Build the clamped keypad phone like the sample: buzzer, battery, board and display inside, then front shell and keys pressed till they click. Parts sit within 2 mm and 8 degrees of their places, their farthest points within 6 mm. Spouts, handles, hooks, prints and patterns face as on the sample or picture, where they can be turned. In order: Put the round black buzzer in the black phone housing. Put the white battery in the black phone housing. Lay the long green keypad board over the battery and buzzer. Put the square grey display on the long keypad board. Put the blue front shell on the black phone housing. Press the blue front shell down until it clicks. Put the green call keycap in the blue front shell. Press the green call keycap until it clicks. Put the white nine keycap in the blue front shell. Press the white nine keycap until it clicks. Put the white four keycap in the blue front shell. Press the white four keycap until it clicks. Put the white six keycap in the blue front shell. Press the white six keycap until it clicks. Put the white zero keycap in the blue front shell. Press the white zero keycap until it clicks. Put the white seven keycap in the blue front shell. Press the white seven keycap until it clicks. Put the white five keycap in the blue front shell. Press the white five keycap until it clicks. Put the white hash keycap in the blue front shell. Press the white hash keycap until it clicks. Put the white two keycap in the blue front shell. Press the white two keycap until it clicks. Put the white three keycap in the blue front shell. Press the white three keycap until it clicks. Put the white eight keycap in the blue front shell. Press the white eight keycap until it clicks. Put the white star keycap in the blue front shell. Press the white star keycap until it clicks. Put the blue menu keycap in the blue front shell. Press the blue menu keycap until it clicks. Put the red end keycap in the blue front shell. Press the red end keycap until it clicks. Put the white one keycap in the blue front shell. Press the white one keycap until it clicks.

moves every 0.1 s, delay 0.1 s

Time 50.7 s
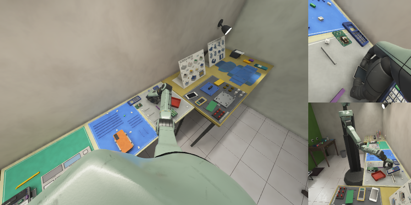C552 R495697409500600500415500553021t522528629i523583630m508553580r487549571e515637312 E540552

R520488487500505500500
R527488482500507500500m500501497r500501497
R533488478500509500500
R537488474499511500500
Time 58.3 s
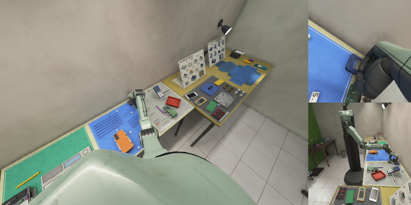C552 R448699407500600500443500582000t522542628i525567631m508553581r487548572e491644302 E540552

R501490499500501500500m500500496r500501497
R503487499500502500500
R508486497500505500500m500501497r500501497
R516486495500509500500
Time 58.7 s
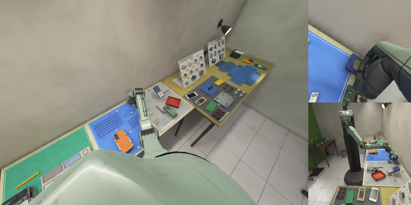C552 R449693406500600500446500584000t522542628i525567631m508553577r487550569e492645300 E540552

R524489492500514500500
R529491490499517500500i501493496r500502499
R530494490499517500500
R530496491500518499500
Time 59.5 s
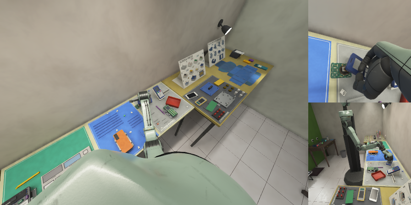C552 R475688398499600501494499600000t522542628i525567631m508554576r487552567e498655287 E540552

R531497490499518499500
R531498490500518499500
R531498490500518499500
R531498490499518500500
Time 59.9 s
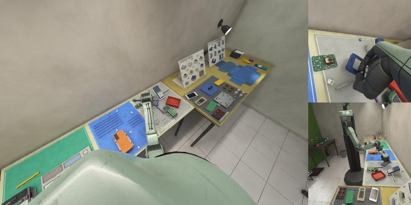C552 R489687394500600500522500598000t522542628i525567631m508554576r487552567e500657282 E540552

R531497491499518500500
R531497490500518499500
R530497490500518499500
R530498490499518499500
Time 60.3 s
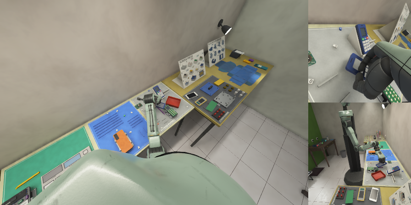C552 R503686389499600501548500588000t522542628i525567631m508554576r487552567e502658280 E540552

R531498491499518499500
R531498491500518500500
R531499490500518500500
R530501490499517499500
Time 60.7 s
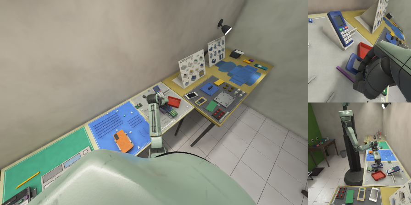C552 R516685385499600501570500571000t522542628i525567631m508554576r487552567e504658280 E540552

R527505491499516499500
R522508493500514499500
R515509495500509500500
R508507497499504500500
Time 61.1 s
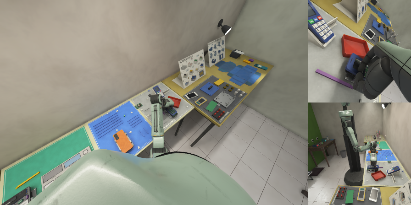C552 R526688382499600500583500555000t522542628i525567631m508554576r487552567e506658279 E540552

R503503499
R500501500500500499500
hold
hold
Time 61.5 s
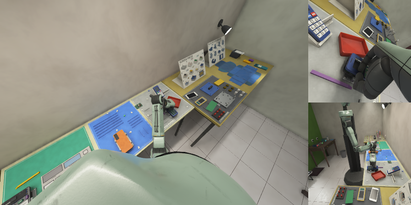C552 R527689382500600500584500555000t522542628i525567631m508554576r487552567e506658279 E540552

R500501500498499498500
R500502501496498497500
R500502501
R500503501
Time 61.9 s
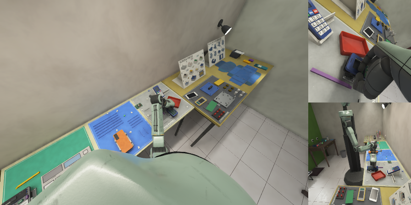C552 R527690382503600496583500556000t522542628i525567631m508554576r487552567e506658281 E540552

R500503500
R501503499
R500503500
R500503500
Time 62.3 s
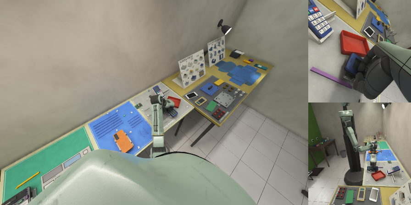C552 R527691382503600496583500556000t522542628i525567631m508554576r487552567e506658280 E540552

hold
hold
Rt500506498i501494497
Rt500502499i500498499
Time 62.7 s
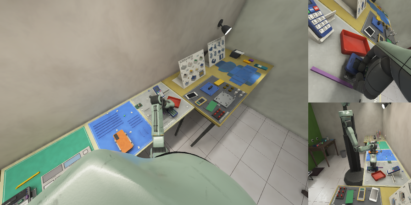C552 R527692382503600497583500556000t522542629i525567631m508554576r487552567e506658280 E540552

Rt500499500i500501500
hold
Rt500498500i500502500
Rt500497500i499504500m500499503r500499503
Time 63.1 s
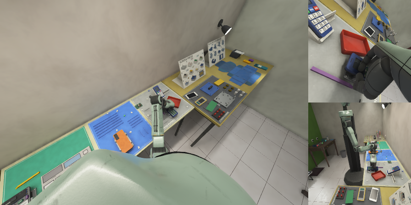C552 R527692382503600497583500556000t522541629i525568631m508554576r487552567e506658280 E540552

Ri499505500m500499505r500498504
Rt500499500
R500499500r500499502
R500496500
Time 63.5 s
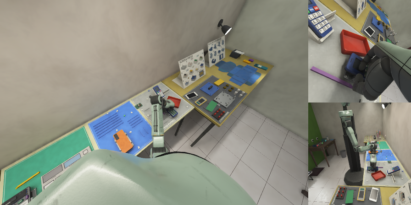C552 R527692382503600497583500556005t522539629i524573631m508553581r487550571e506658280 E540552

R501493500t500499500i500501500m500500502r500499502
R506495502t500496500i499505500m500500505r500499505
R512499504500501502500t500492501i499508500m500500506r500499506
R515500504500501503500t500492500i499508500m500500506r500499505
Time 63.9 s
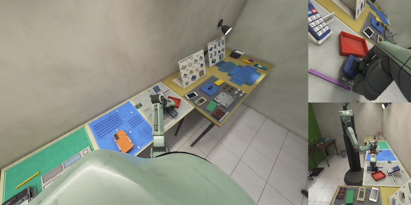C552 R530690383501600497583501556011t522535629i523578631m508552585r487549576e507657282 E540552

R515500504t500494500r500500503
R514500504501501502500r500500502
R514500504501501503500m500500501
R514500504
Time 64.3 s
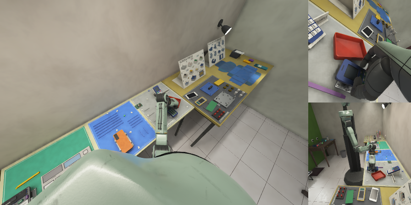C552 R536690384497600497584504555019t522530629i523583631m508552589r487548579e510657284 E540552

R514500504500501502500
R508500502
hold
hold
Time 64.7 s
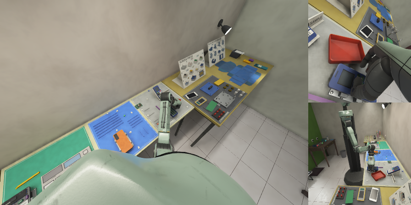C552 R539690385495600497584505554019t522530629i523583631m508552589r487548580e511656285 E540552

hold
R500502500
R500504500
R500506500
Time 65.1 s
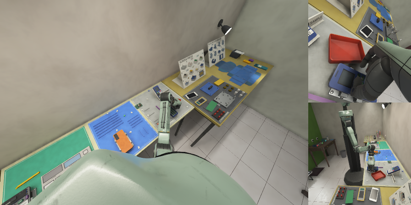C552 R539691385496600497584505554019t522530629i523583631m508552589r487548580e511656285 E540552

R500509500
R500515500
R500522499
R501523499
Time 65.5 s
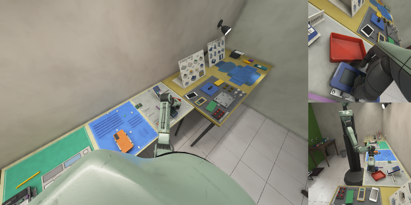C551 R539693387495600498584505554018t521531625i523583631m508552589r487548580e512656286 E540552

Rt502499503
Rt502498505
Rt502497505
R503519500t503497506
R503515501t503496507
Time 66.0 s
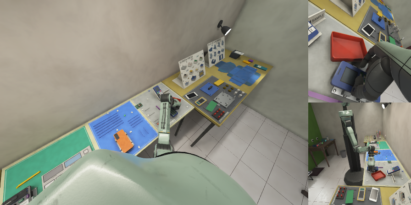C551 R539693387494600498584506554017t521531624i523583631m508552589r487548580e512656286 E540552

R503509501
R501499500499500498500t502496507
R496489499500499498500t501498504i500498500
R481483498500497498500t500503501i501495500
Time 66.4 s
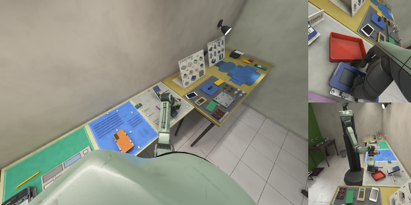C552 R539691385495600497584506554019t523529630i523583631m508552589r487548580e511656284 E540552

R466481495500495499500t499507498i501495500
R456488493501493499500t499506498i501495500
R451498493501492499500
R449504493500492500500
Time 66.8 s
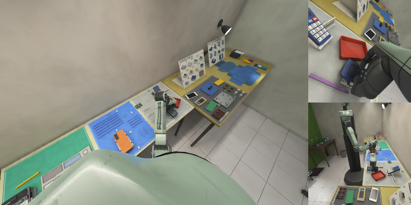C552 R524685383497600498579504561011t522535629i524577631m508552589r487548580e505658281 E540552

R449504493500492500500t500501500
R449503493500492500500
R449503493500492500500t500502500
R449504493500492500500t500500499i500498499
